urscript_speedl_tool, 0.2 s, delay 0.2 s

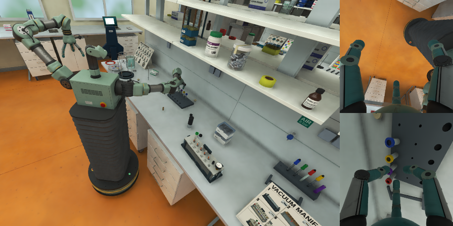R 217 879 1472, 32 92 24, -92 36 -14, 35, tips 0 -25 146, 22 13 146, -22 13 146. L -754 537 1302, 0 100 0, 100 0 -8, 142, tips 0 82 147, 71 -41 147, -71 -41 147. Base. Camera 1903, 7 64 76, 99 -11 0

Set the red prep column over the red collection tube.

speedl(in_tool([-0.101, -0.017, 0.042, 0.12, -0.01, -0.40]), a=5) # right
rq_move(192) # right
set_thumb([0.000, 0.000, 0.000]) # right
set_index([0.000, 0.000, 0.000]) # right
set_middle([0.000, 0.000, 0.000]) # right
speedl(in_tool([-0.001, -0.002, 0.000, 0.00, 0.00, 0.00]), a=5) # left
rq_move(0) # left
set_thumb([0.000, 0.000, 0.000]) # left
set_index([0.000, 0.000, 0.000]) # left
set_middle([0.000, 0.000, 0.000]) # left
set_base([0.000, 0.000, 0.00])
